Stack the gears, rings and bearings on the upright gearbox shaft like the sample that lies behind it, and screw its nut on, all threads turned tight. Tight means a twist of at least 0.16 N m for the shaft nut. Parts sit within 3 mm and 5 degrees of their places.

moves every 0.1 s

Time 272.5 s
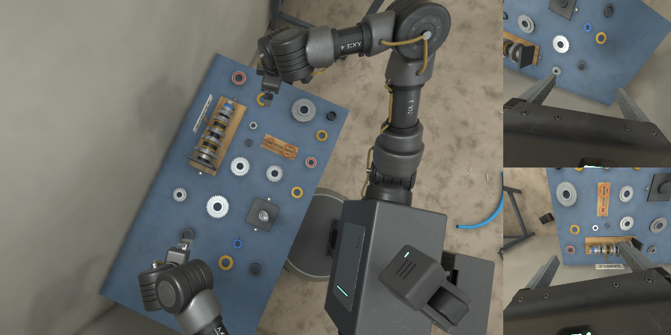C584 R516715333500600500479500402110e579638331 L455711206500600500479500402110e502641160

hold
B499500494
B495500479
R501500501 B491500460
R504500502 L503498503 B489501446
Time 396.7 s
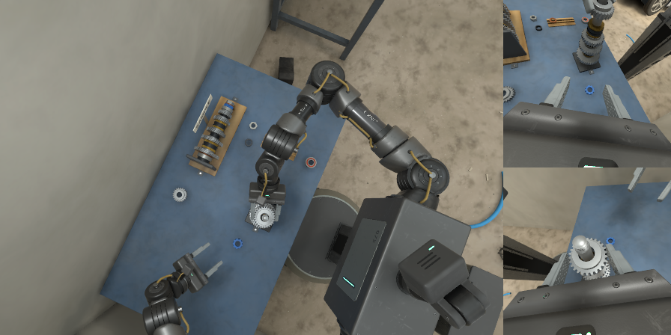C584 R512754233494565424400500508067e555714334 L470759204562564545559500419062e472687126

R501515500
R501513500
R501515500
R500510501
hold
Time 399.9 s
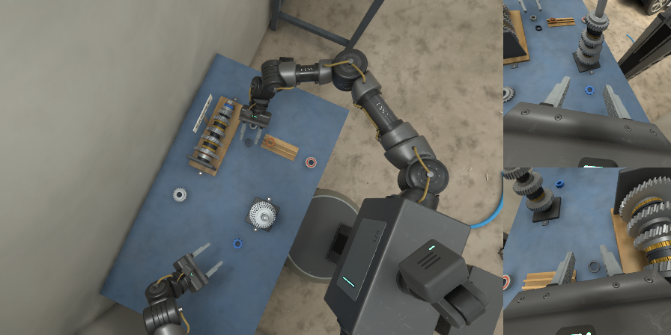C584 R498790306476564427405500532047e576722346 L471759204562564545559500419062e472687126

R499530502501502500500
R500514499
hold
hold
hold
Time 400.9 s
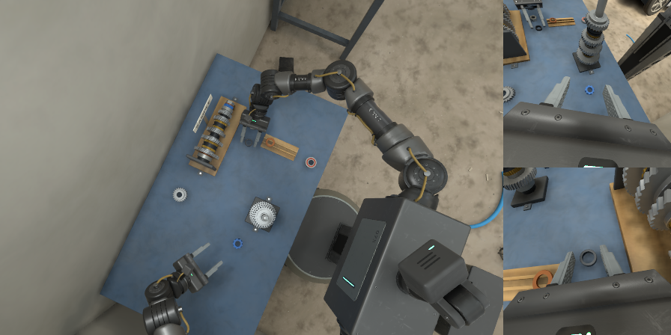C584 R498806307474564428406500534047e573730343 L470759204562564545559500419062e472687126

R500504500
hold
R500500500500500500468
hold
hold
hold
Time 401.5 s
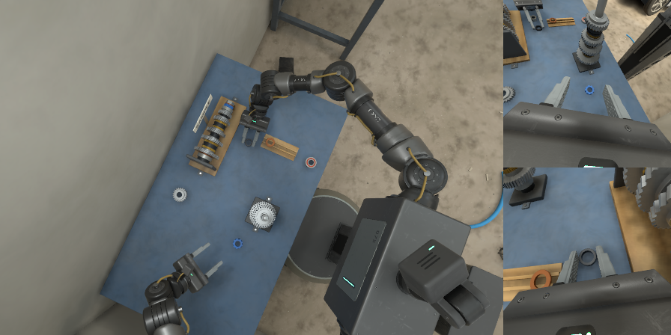C584 R498807307474564428406500534031e572731342 L470759204562564545559500419062e472687126

hold
hold
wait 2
R501482496
R502464490500499500500
R503450481500498500500
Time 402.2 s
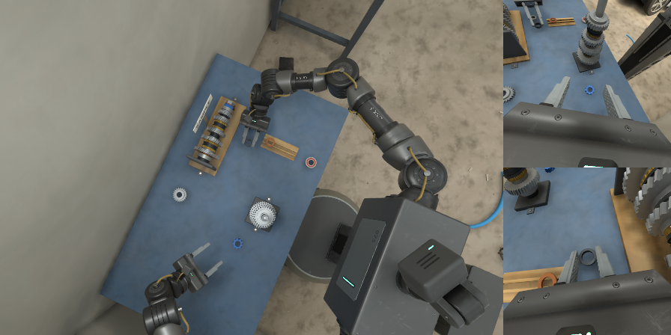C584 R498800305474564428406500533031e574728344 L470759204562564545559500419062e472687126

R506449473500496500500
R507450467500495500500
R507451464499495500500
R508452462499495500500
R508452462500495500500
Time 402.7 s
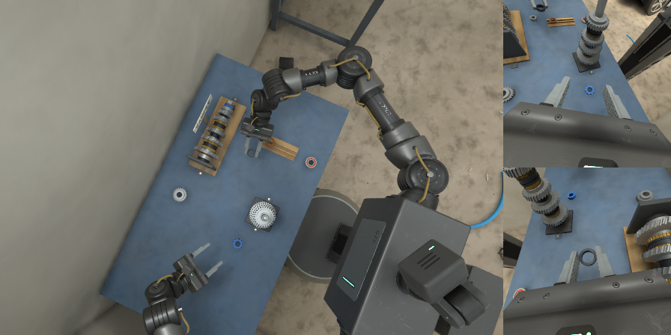C584 R501776289479564426404500527031e578719348 L470759204562564545559500419062e472687126

R508452462500495500500
R507452462499495500500
R507453462499495500500
R507453462500495500500
R508453463500495500500
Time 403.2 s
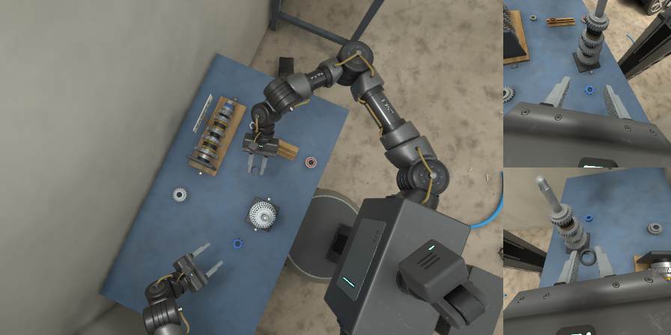C584 R505752270485565425402500519031e573710347 L470759204562564545559500419062e472687126

R508453462499495500500
R508456460499495500500
R509462456500495500500
R510476450500495500500
R510489445500496500500
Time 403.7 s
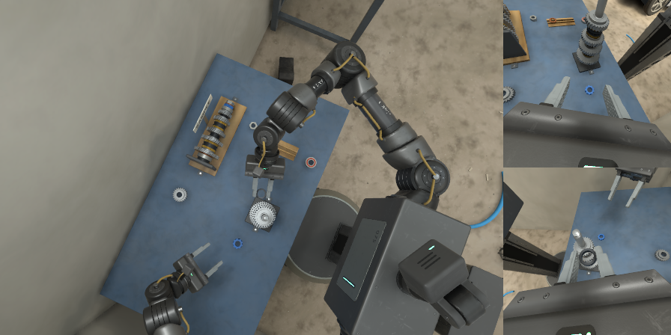C584 R509733249492565424401500511031e563701341 L471759204562564545559500419062e472687126

R509502450499497500500
R507508461
R505507478499499500500
hold
hold
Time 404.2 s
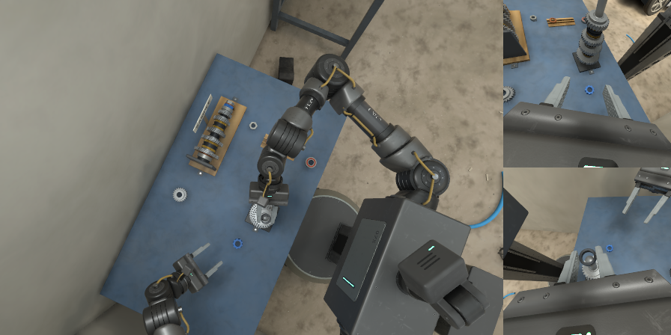C584 R512734232494564424400500507031e554704334 L470759204562564545559500419062e472687126

hold
hold
R499507500
R500513500
R500517500
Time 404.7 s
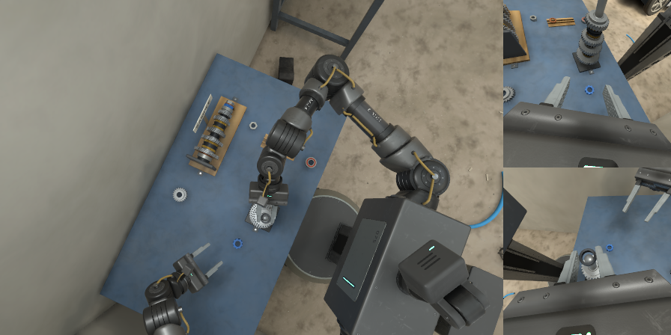C584 R512737233494564424400500507031e554705334 L470759204562564545559500419062e472687126

R501515500
R500513500
R500513500
R500516500
R500519500
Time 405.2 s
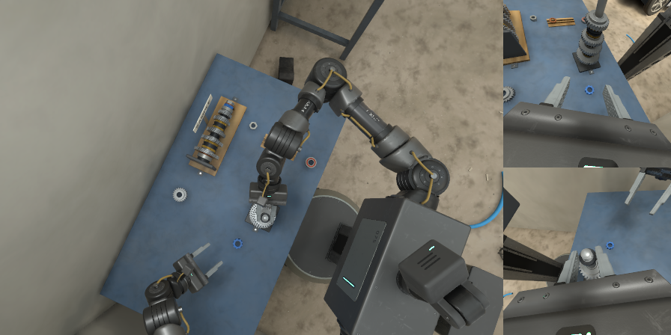C584 R512744233494564423400500507031e554710334 L470759204562564545559500419062e472687126

R500521500
R500521500e501509500
R501520500
R501518500
R500512500
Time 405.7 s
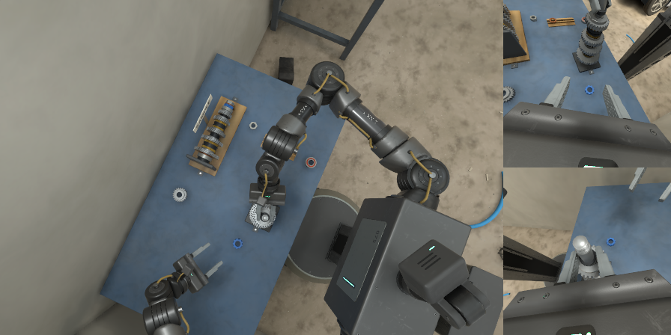C584 R512753233494564423400500507031e555716334 L470759204562564545559500419062e472687126

hold
hold
hold
R501500500500500500513
hold
hold
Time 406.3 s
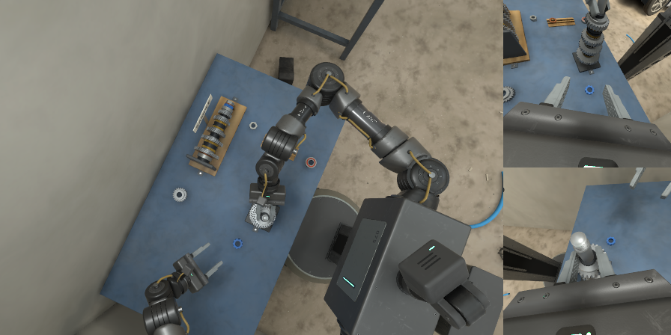C584 R512755233494564423400500507037e555716334 L470759204562564545559500419062e472687126

R500500500
hold
hold
R499496509500501500500
R498490525500502500500
R487489536500507500500
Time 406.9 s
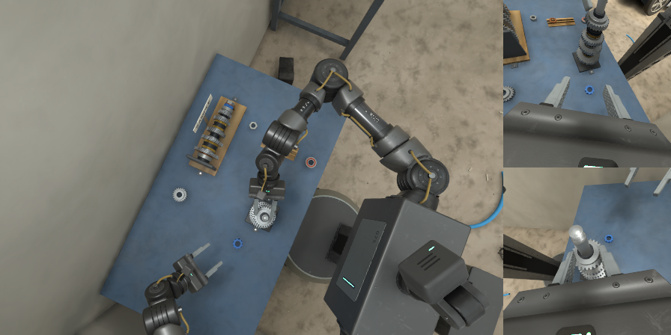C584 R511753239493564424400500510044e558715336 L470759204562564545559500419062e472687126

R470496535500514500500
R453505525500520500530
R443514514500524500500
R440519505500526500500
R439521503500527500500
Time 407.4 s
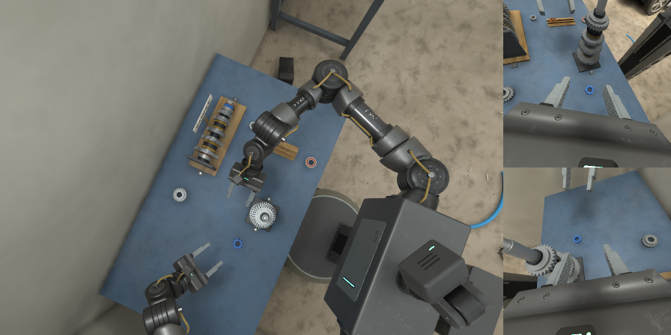C584 R487758248466564431410500545066e559718336 L470759204562564545559500419062e472687126

R440519504500527500500
R440520505501527500500
R440520505501527500500
R440521504500527501500
R440521505500527501500
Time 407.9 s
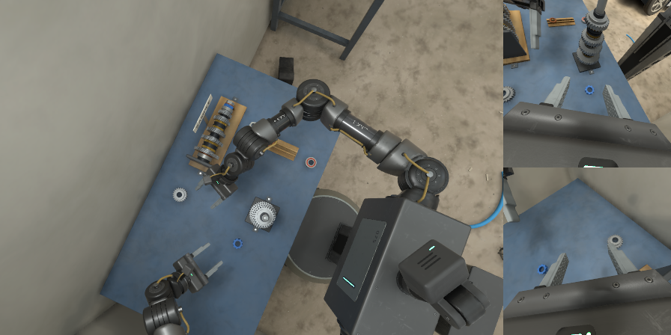C584 R457768251440564453439501579074e548725325 L470759204562564545559500419062e472687126

R441521506500528501500
R443521506501527500500
R445524505501526500500
R453532504501522501500
R465544502500517501500
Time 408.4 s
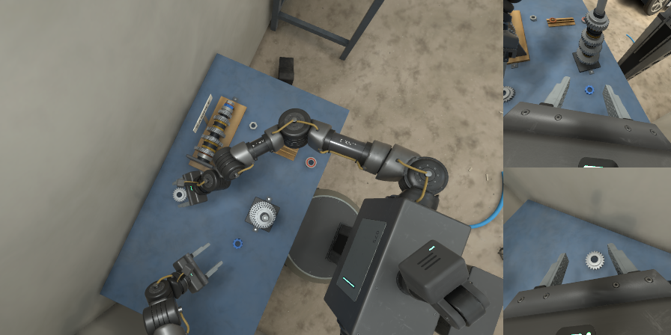C584 R431781254426565481476500597074e535730304 L470759204562564545559500419062e472687126

R480548502500511501500
R492545501
R498531500
R500516499
hold
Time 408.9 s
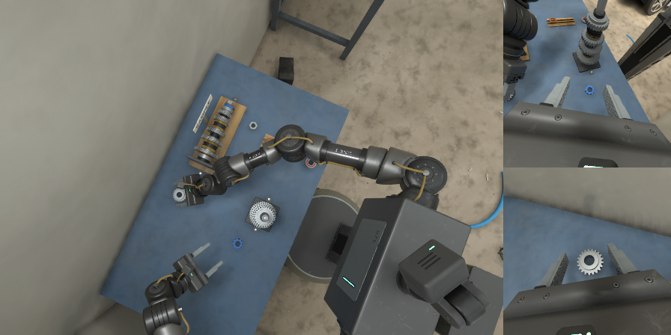C584 R427797254425564486482500598074e534739294 L470759204562564545559500419062e472687126

hold
hold
R500510500
R500520499
R500524499
R500520499
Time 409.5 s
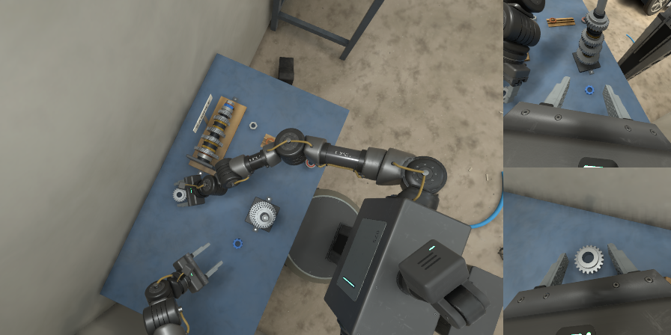C584 R427803254425564486482500598074e534742291 L470759204562564545559500419062e472687126

R500512500
hold
hold
R501500500500500500468
hold
